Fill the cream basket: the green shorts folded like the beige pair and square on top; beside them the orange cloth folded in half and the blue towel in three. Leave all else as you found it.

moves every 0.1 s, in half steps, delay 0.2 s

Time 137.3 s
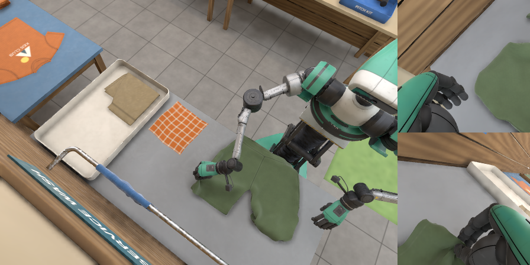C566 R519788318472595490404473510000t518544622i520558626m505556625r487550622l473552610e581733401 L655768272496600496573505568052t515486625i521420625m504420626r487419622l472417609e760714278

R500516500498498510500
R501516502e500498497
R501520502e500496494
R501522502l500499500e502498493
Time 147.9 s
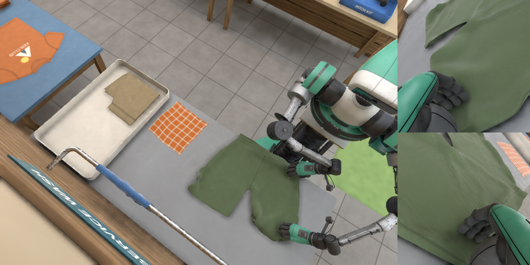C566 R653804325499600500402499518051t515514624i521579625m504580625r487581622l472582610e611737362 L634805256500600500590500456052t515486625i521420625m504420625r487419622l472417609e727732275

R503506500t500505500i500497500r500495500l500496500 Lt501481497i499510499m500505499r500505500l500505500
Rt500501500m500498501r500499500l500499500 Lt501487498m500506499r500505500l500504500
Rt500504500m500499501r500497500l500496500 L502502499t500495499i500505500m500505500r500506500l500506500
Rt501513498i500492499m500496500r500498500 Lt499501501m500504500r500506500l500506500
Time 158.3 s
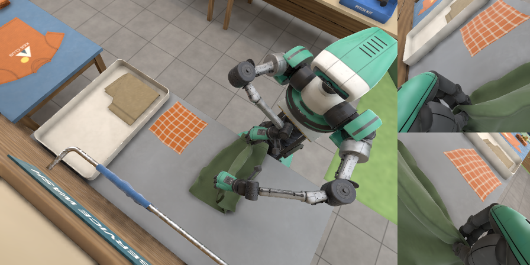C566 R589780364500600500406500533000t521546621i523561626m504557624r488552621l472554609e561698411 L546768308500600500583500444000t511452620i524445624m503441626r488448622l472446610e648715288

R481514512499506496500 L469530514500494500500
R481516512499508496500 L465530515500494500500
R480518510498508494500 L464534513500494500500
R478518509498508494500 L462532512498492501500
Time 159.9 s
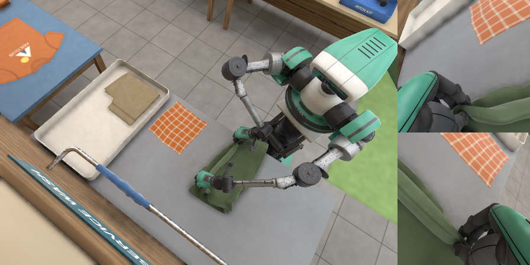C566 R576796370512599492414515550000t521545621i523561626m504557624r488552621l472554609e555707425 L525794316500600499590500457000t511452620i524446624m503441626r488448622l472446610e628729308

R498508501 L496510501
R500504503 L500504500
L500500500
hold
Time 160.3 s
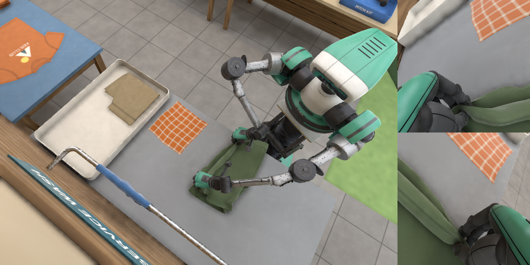C566 R575799370515598491416518552000t521545621i523561626m504557624r488552621l472554609e554709427 L523798316500600500591500459000t511452620i524446624m503441626r488448622l472446610e625732313

hold
L497500497
L496498495
L496498495
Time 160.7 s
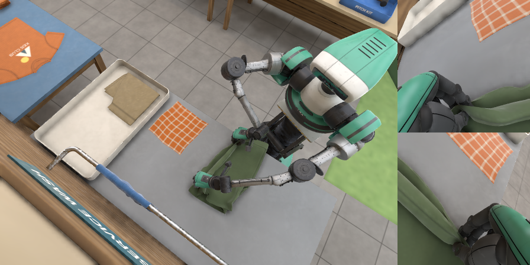C566 R575799371515598491416518552000t521545621i523561626m504557624r488552621l472554609e554709427 L523799316499600500591500459000t511452620i524446624m503441626r488448622l472446610e625732313

L495498491
L495498494
L495498497
Rt498521489i497480492m500493497r499501500l500502500 L495498497t507481490i496513494m501511495r500499500l500499500
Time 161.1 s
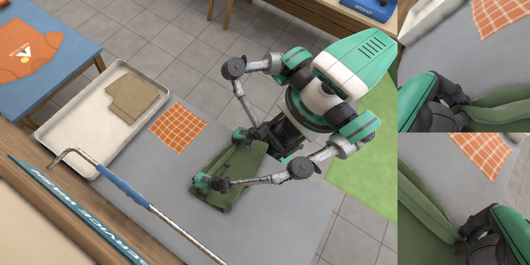C566 R575799371515598491416518552000t521546621i523561626m504557624r488552621l472554609e554709427 L522799315500600500591500459000t511452620i524446624m503441626r488448622l472446610e624732315

Rt495503499i498491497m500499500r499505501l500506500 Lt505499500i497504499m501505498r500495500l500495500
R498498504t494489502i499499499m500504501r500508500l500507500 L496496498t504513504i498495501m501499499r500492499l500493500
R497498505t494488503l500506500 L494496500t505513504m501500499e485494532
R497498505t494484503i500504500m500507501r500507500l500507500 L494496502t503516502i499492500m500495499r500492500l500493500e480494538
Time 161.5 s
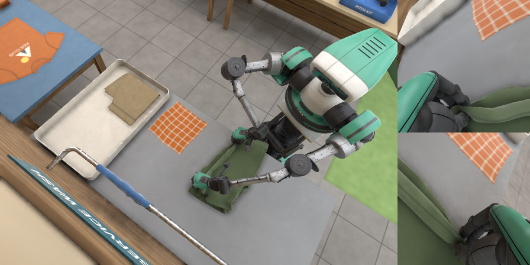C566 R575799371515598491416518552001t520543622i521560626m504558625r487557622l472559609e554709427 L521799315500600500591500459000t513458622i522443625m504441626r488444622l472442610e622732319

R495498504t497492501i500502500m500503500r500503500l500503500 L497498508t501507501i499497500m500498500r500497500l500497500
R495498504t499493500i500506500m500506500r500506500l500506500 L498498507t500507500i500494500m500494500r500494500l500493500
R496496501t501500500i500501500m500501500r500502500l500502500 L497496503t499501500i500498500m500497500r500497500l500496500e489496523
R497496503t501496500i500506500m500506500r500506500l500507500 Lt499506500i500493500m500493500r500493500l500492500
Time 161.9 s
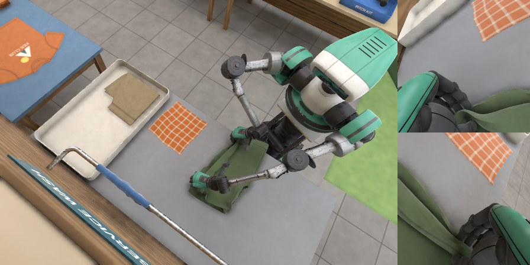C566 R574799372515598491416518552019t514529625i521563625m504563625r487563621l472565609e554708428 L520798316499600500591500459018t516470624i521438625m504438625r488438621l472436610e620731324

R497496503t501499500i500502500m500502500r500502500l500503500 L498496501t499502500i500498500m500498500r500497500l500497500
R498492501t500495500i500506500m500506500r500506500l500506500 L499492498500498500500t500505500i500495500m500495500r500494500l500495500e509498474
R502486499t500498500i500501500m500501500r500501500l500501500 L503486500t500502500i500498500m500498500r500498500l500498500e519496446
R502478499501496502500t500495500i500504500m500504500r500504500l500504500 L509482498499498498500t500504500i500495500m500495500r500496500l500496500e527492437
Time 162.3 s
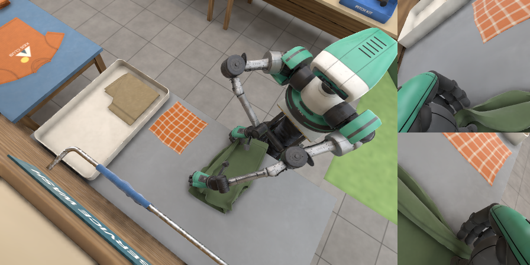C566 R573798372515598491416518552027t515526625i521568625m504568625r487568621l472571609e554708429 L520797316499600500591500459027t515474624i521432625m504432625r488432621l472429610e619731327

R502472499500494503500t500498500i500501500m500501500r500501500l500501500 L510472499500496500500t500502500i500498500m500498500r500498500l500498500
R503468500500492503500t500496500i500504500m500504500r500504500l500504500 L511466501t500504500i500496500m500496500r500496500l500496499
R503464500501492502500t500498500i500502500m500502500r500502500l500501500 L511462501500496500500i500498500m500498500r500498500l500498499
R502462499501490502500t500496500i500504500m500504500r500504500l500504500 L513458499500494500500t500504500i500497500m500497500r500497500l500497500
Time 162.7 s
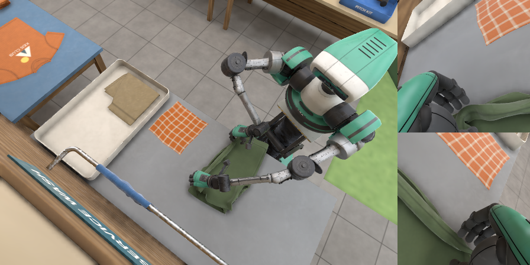C566 R573794372514599491415517550034t515522625i521571625m504572625r487572621l472574609e554705430 L521793316500600499592500461035t515478624i521428625m504428625r488427621l472425610e623729315

R503460497501490502500t500498500i500502500m500501500r500502500l501502500 L514460498502494499500
R503460497501490502500t500496500i500504500m500503500r500504500l501504500 L514460498502496499500t500503500i500497500m500497500r500497500l501497500
R503464497501492502500t500498500i500502500r500502500l500501500 L513462499500496500500
R502468499501492502500t500497500i500503500m500504500r500503500l500503500 L511466501500496500500t500503500i500497500m500497500r500497500l500497500
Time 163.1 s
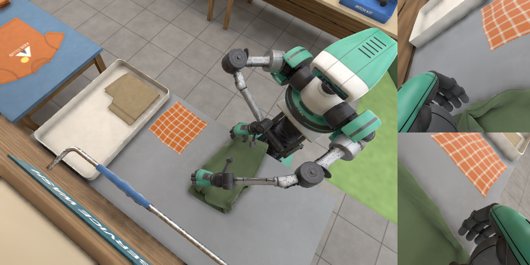C566 R574786372514599493411515543041t515519625i521575625m504575625r487576621l473578609e554701432 L524785316500600500593500464043t515482624i521425625m504424625r488424621l472422609e628724307

R503472500501492502500m500502500l500502500 L510472502502496499500
R500480500t500497500i500503500m500503500r500503500l500503500 L506478500t500503500i500497500m500497500r500497500l500497500
R500488500500498500500l500502500 L504486499500498500500
R500494500 Ll500499500
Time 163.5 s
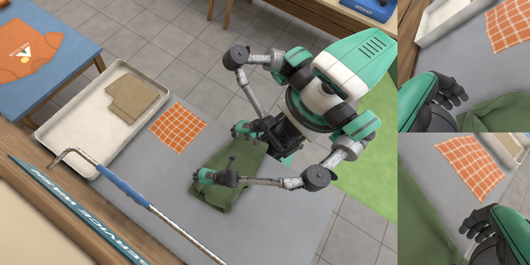C566 R574779371513599495409514538049t514515625i521579625m504579625r487579621l473581609e555697433 L526778316500600500594500467050t515485624i521421625m504421625r488420621l472418609e631719302

hold
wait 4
L500498500 B500499501
B502492507
B506479519
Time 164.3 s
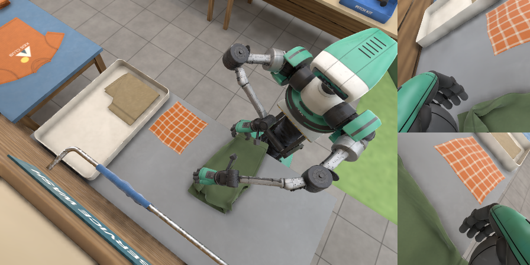C566 R574778371513599495409514538051t514514625i522580625m504580625r487581621l473582609e555697434 L526778316500600500595500468052t514487624i521420625m504419625r488419621l472417609e632719301

R497500503 B511464532
B515453543
B517447548
B518446549
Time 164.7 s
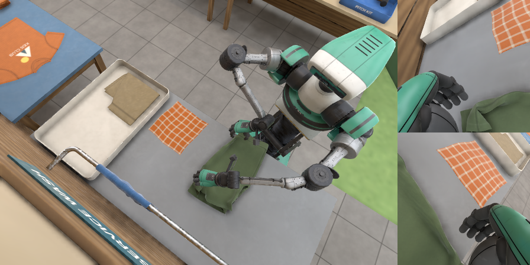C566 R571778371513599496407513533051t514514625i521580625m504580625r487581621l473582609e547697433 L526777313500600500596500473052t514487624i521420625m504419625r488419621l472417609e631719305

B515452544
B511464534
B506480520
hold
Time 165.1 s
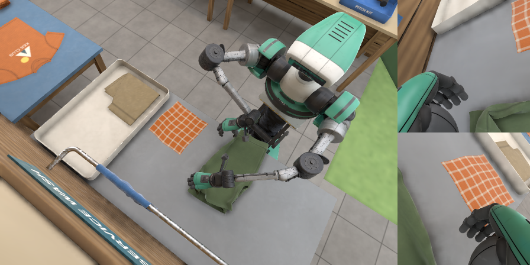C566 R556778374514599497403514520051t514514625i521580625m504580625r487581621l473582609e526697431 L519778310500600500599500486052t514487624i521420625m504419625r488419621l472417609e626719315

hold
hold
hold
hold
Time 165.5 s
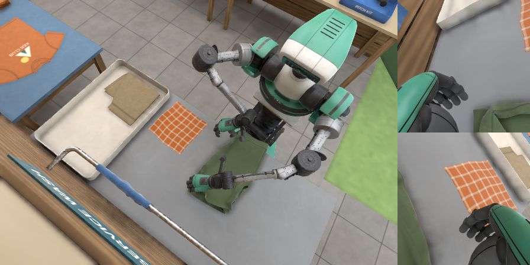C566 R554778373514599498402514517051t514514625i521580625m504580625r487581621l473582609e521697429 L519777308500600500599500489052t514487624i521420625m504419625r488419621l472417609e625719317

hold
hold
hold
hold
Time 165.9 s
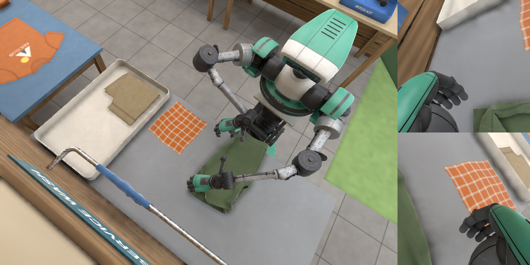C566 R553778373514599498402514517051t514514625i521580625m504580625r487581621l473582609e521697430 L519778308500600500599500489052t514487624i521420625m504419625r488419621l472417609e625719317

hold
L500502500500500503500
L503504500500498506500
L506508498501498510500
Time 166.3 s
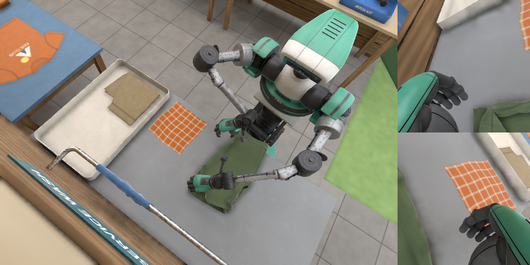C566 R554778373514599498402514517051t514514625i521580625m504580625r487581621l473582609e521697429 L519777308500600500599500489052t514487624i521420625m504419625r488419621l472417609e625719317

L510510496502496514500
L510514496502496517500
L510518496502496520500
L510520496500496521500
